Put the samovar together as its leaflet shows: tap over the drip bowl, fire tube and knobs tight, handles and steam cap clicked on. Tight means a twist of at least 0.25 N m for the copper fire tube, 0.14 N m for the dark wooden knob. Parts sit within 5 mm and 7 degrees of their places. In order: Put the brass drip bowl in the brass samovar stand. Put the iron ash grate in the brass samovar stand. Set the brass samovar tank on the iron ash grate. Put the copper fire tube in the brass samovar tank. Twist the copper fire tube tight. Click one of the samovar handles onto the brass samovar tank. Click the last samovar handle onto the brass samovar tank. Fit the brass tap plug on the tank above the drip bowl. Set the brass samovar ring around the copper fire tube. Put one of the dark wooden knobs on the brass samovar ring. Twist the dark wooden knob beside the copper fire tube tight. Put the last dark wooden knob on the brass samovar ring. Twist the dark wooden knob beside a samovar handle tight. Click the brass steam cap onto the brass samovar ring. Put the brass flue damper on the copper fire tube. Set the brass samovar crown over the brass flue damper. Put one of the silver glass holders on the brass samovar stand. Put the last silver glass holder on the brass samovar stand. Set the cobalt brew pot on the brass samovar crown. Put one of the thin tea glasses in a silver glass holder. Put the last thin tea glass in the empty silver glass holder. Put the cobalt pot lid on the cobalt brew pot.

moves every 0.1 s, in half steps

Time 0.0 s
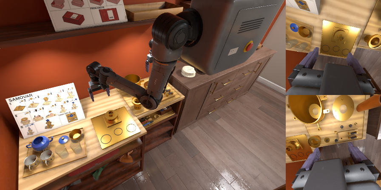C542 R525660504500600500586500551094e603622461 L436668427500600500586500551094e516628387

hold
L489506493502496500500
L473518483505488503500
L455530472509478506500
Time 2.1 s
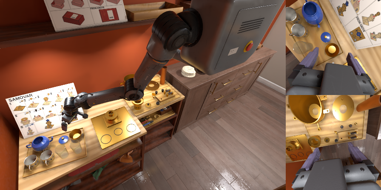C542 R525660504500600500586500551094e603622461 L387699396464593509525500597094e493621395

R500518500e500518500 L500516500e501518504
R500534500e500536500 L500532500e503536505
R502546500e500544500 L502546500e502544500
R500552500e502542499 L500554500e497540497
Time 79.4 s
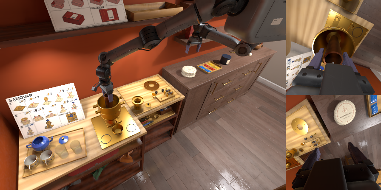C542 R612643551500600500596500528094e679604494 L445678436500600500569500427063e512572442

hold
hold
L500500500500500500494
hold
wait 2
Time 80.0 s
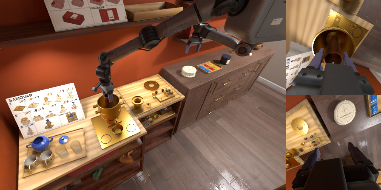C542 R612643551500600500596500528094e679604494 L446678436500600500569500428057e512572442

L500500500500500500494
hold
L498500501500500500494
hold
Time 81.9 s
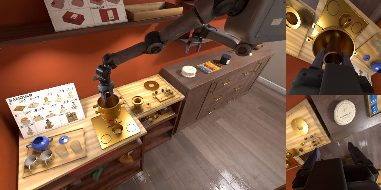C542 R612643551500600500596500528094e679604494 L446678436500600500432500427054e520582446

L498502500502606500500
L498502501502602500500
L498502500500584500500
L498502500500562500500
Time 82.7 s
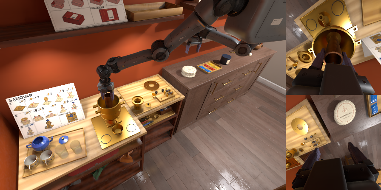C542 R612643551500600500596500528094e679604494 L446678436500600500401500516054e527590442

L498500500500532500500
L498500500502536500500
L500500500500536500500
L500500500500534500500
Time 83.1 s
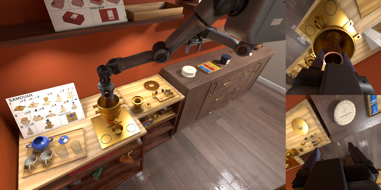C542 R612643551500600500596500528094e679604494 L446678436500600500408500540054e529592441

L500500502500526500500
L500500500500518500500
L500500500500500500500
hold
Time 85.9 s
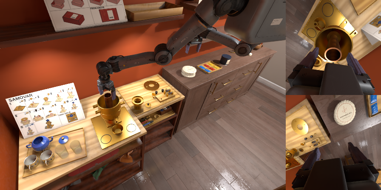C542 R612643551500600500596500528094e679604494 L446671436500600500412500547094e532594440

L511462507500506500500
L524470512500514500500
L547480526500526498500
L565486537500532498500
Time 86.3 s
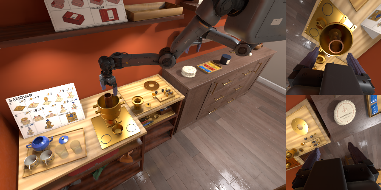C542 R612643551500600500596500528094e679604494 L451664439500600500418500557094e540600438

L574492541500536500500
L576498542500538500500
L578500542500538498500
L578502544500536498500
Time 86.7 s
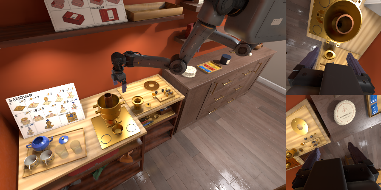C542 R612643551500600500596500528094e679604494 L466663447499600500434500575094e556607436

L578502544500536500500
L578502544500538500500
L576502542500538498500
L576502542500536498500
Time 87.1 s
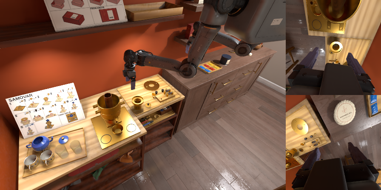C542 R612643551500600500596500528094e679604494 L485663458500600500462500592094e571611432

L576502544500536500500
L576502544500536500500
L576502542500536498500
L576502542500538498500
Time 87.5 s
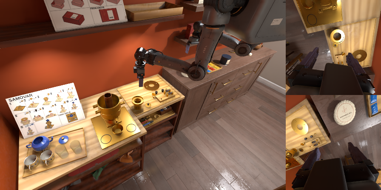C542 R612643551500600500596500528094e679604494 L502663467500600500489500599094e583612428

L576502544500538500500
L576502544500536500500
L576502542500536498500
L576502542500536498500
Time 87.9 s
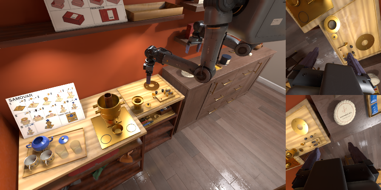C542 R612643551500600500596500528094e679604494 L519664477500600500517501598094e591611422

L578502544500536498500
L576500544500536498500
L576500544502538500500
L576502542502538500500
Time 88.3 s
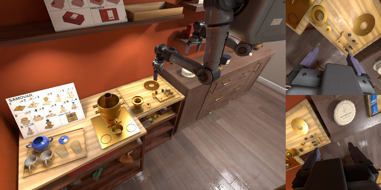C542 R612643552500600500596500528094e679604494 L536664487500600500545500589094e593610416

L576502542500536498500
L576500544500536498500
L576500544500536500500
L576502544500536500500
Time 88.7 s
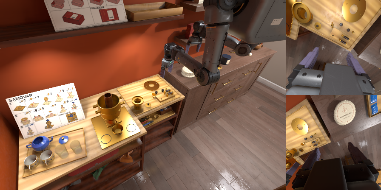C542 R612643551500600500596500528094e679604494 L554664496499600500568501573094e589609413

L574502543500538498500
L570500540500534498500
L554500530500526498500
L534500519500516498500
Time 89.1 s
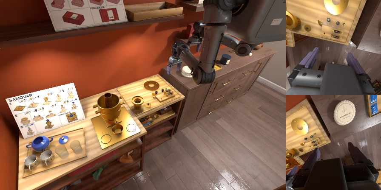C542 R612643552500600500596500528094e679604494 L568664504500600500584500554094e586610415

L518500511500508500500
hold
hold
hold
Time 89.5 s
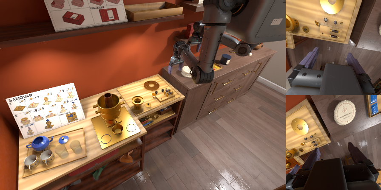C542 R612643551500600500596500528094e679604494 L570664506500600500586500551094e585610416

L500502500
R500508500e500508500 L500508500e506506500
R500518500e500518500 L500518500e506518500
R500528500e500530500 L500528498e502530499
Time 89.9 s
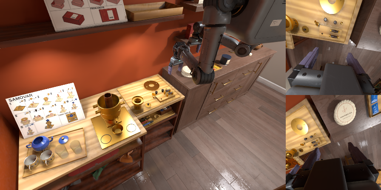C542 R612645552500600500596500528094e679606494 L570666505500600500586500551094e586612416

R500536500e500538500 L500536500e500538498
R500546500e500542498 L500546500e500540498
R500552500e500542498 L500552500e502540500
R500546500e500540498 L500546500e502540499
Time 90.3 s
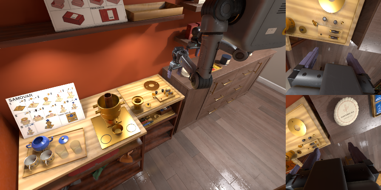C542 R612655552500600500596500528094e678615493 L570676505500600500586500551094e586621416

R500540500e500540500 L500540500e500540500
R500538500e500540500 L500538500e500540498
R500540500e500540500 L500540500e500540498
R500540500e500540500 L500538500e500540500
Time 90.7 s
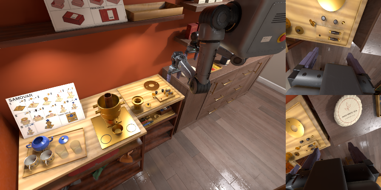C542 R612664551500600500596500528094e678624493 L570685505500600500586500551094e586630416

R500540500e500540500 L500540500e500540500
R500540500e500540500 L500542500e500540500
R500538500e500540500 L500540500e500540498
R500538500e500540500 L500538500e500540498
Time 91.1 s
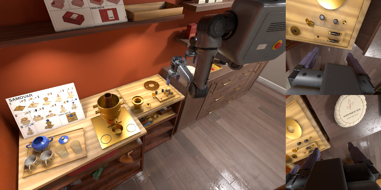C542 R612673551500600500596500528094e678633493 L570694505500600500586500551094e586638416

R500540500e500540500 L500538500e500540500
R500540500e500540500 L500538500e500540500
R500540500e500540500 L500540500e500540500
R500540500e500540500 L500540500e500540500
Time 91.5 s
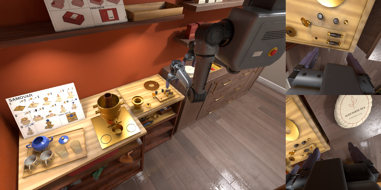C542 R612682551500600500596500528094e678642493 L570703505500600500586500551094e586647416

R500540500e500540500 L500540500e500540500
R500538500e500540502 L500538500e500540500
R500534500e500540502 L500536500e500540498
R500528500e501540504 L500528500e500540500
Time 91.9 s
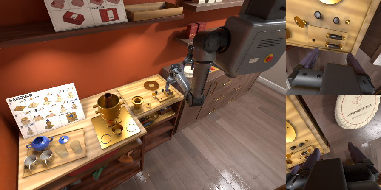C542 R612690551500600500596500528094e678651493 L570712505500600500586500551094e586656416

R500518500e501528504 L500518500e500528500
Le500512500
hold
hold
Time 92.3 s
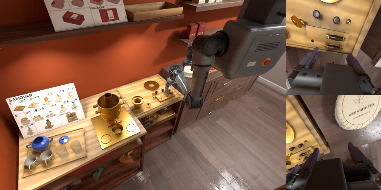C542 R612692552500600500596500528094e679654494 L570714505500600500586500551094e586660416

hold
L500502500
R500502500 L500504500
L500520502
L497540503502500499500
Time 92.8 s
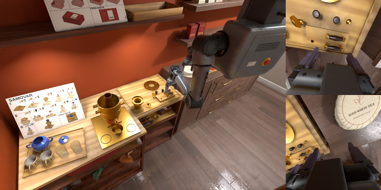C542 R612693551500600500596500528094e679654494 L570716506500600500586500551094e586660416

L497552503
L500556500500500500500
L500546500
L500530500
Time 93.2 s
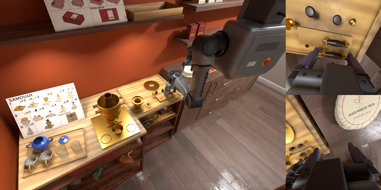C542 R612693551500600500596500528094e679654494 L570727506500600500586500551094e586660418

L500514500
hold
hold
L500500500500500500466
hold
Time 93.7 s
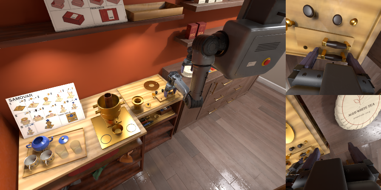C542 R612693551500600500596500528094e679654494 L570729506500600500586500551094e586660418

hold
hold
hold
hold
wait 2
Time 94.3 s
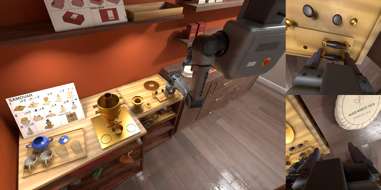C542 R612693551500600500596500528094e679654494 L570729506500600500586500551072e586660418

L500482500
L500462500502502500500
L496442499508506502500
L488428497516512504500
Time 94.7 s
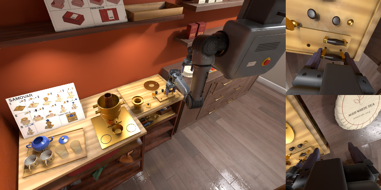C542 R612693552500600500596500528094e679654494 L570721506500600503587499549072e586660415

L474416489517518506500
L457414481515522508500
L439422472512524509500
L427436463509522513500
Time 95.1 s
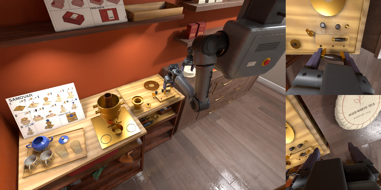C542 R612693551500600500596500528094e679654494 L561703502496599516594499534072e594658409

L418448457504522516500
L412456455500522515500
L411462453497520514500e524500527
L411466451493520513500e496506524
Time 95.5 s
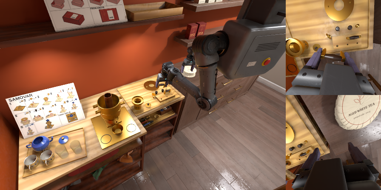C542 R612693552500600500596500528094e679654494 L542692492489598518598508519072e604657413

L408466448487522509500e474514531
L410466449484522504500e463516542
L409466451488522505500e458514543
L409466451492522508500e459514541
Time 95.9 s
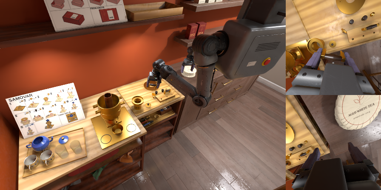C542 R612692552500600500596500528094e679654494 L523685481487598512599513501072e599659422

L407466450493522513500e458512537
L407466450492520515500
L407466452492520515500
L407466452492522515500
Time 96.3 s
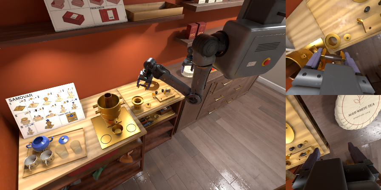C542 R612693551500600500596500528094e679654494 L503677469479597510596522483072e590661430

L407466450491522512500
L409464451491520510500
L407464450489520510500
L409466451488522507500
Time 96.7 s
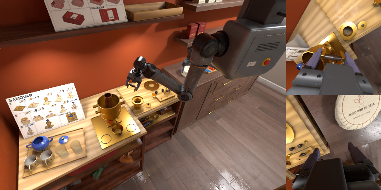C542 R612693552500600500596500528094e679654494 L483670458473596507590528466072e575661437

L411466451488522505500
L411464451488520505500
L412464449489520503500
L412466449490520500500
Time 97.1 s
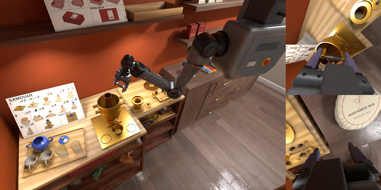C542 R612693551500600500596500528094e679654494 L463662447471596504582527449072e556657439

L414466450488522497500
L414466450489522495500
L414470450491520494500
L416478450491520494500
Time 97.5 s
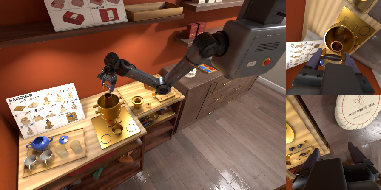C542 R612693551500600500596500528094e679654494 L444655436476597501573519435072e535647438

L421496453492520492500
L428520457494520490500
L441548465495520488500
L455572472495520486500
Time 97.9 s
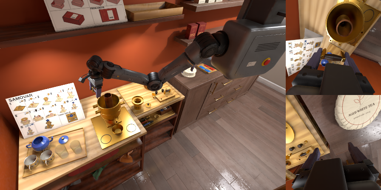C542 R612693551500600500596500528094e679654494 L428659426484599499563509423072e521635432

L473590483498522485500
L486596490499522481500
L497580497500516484500
L500554500501510488500
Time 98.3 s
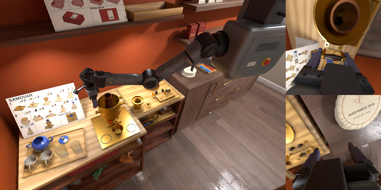C542 R612693551500600500596500528094e679654494 L424678424497600500551501414072e515627427

L502530500500506494500
hold
hold
hold
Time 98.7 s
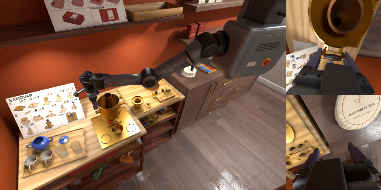C542 R612693551500600500596500528094e679654494 L424682424500600500549500413072e513625426

L500502500
L500506498
L499510498500500498500
L499510498
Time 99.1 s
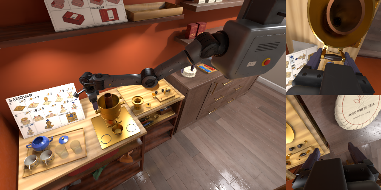C542 R612693551500600500596500528094e679654494 L424683423501600500549499413072e513625426

L498508500
L500508500
L500510500
L500510500
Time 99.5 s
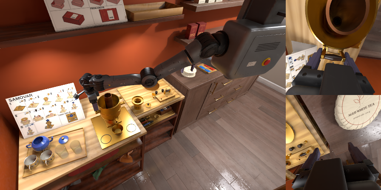C542 R612693551500600500596500528094e679654494 L424685423501600500549499413072e513624426

L500508500
L500510500
L500510500
L500508500
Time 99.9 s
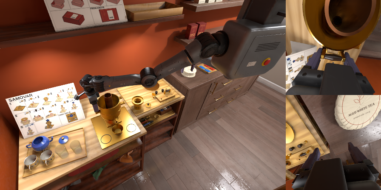C542 R612693551500600500596500528094e679654494 L424687423501600500549499413072e513624426

L500508500
L500510500
L500508500
hold
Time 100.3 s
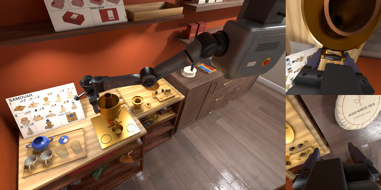C542 R612693551500600500596500528094e679654494 L423688423501600500549499413072e512623426

L502500500
hold
hold
hold
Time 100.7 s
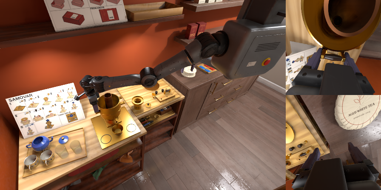C542 R612693551500600500596500528094e679654494 L424688423501600500549499413072e512624426

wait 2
L500506500
L500510500
L502514500
L502518500
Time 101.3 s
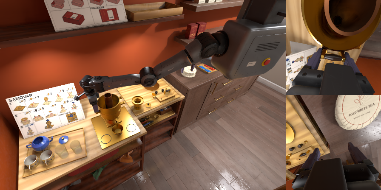C542 R612693552500600500596500528094e679654494 L423688423501600500549499413072e512623425

L502520500
L502516500
L502510500
L502502500
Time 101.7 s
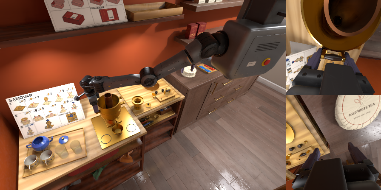C542 R612693551500600500596500528094e679654494 L423689423501600500549499413072e512623425

L502498500
L502494500
hold
hold
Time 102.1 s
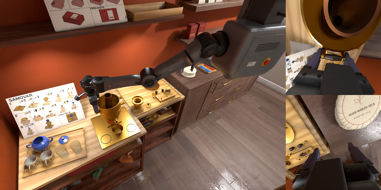C542 R612693551500600500596500528094e679654494 L424689423500600500549500413072e513624425

L500494500
hold
hold
hold
L500500500500500500500
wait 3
L500500500500500500523
hold
hold
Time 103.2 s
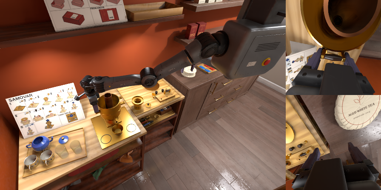C542 R612693551500600500596500528094e679654494 L424689423500600500549500413072e513624425

hold
hold
hold
hold
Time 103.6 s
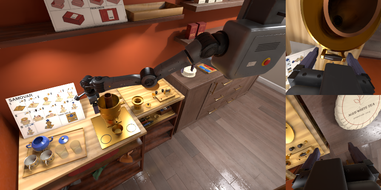C542 R612693551500600500596500528094e679654494 L424689423500600500549500413094e513624425

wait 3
R500498500 L500498500
R500486500e500486500 L500486500e500486500
R500470500e500470500 L500470500e500468500
R500456502e500458500 L498456501e500460500
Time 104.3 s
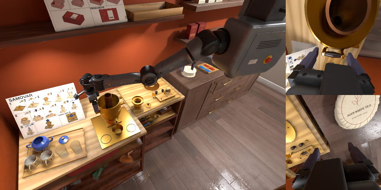C542 R612688551500600500596500528094e679651494 L423684423500600500549500413094e513621425

R500450500e500458502 L500448500e502460500
R500450500e500458502 L502450500e502460500
R500458500e500458502 L500458500e500458500
R500460500e500460500 L500460500e500458500
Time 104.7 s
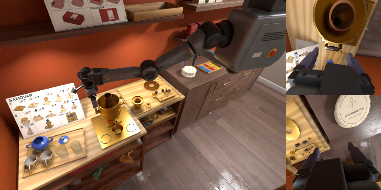C542 R612677552500600500596500528094e679642494 L424674423500600500549500413094e513612426

R500462500e500460500 L500462500e500460500
R500472498e501462496 L500472500e498458500
R500488500e501476496 Le498472500
hold
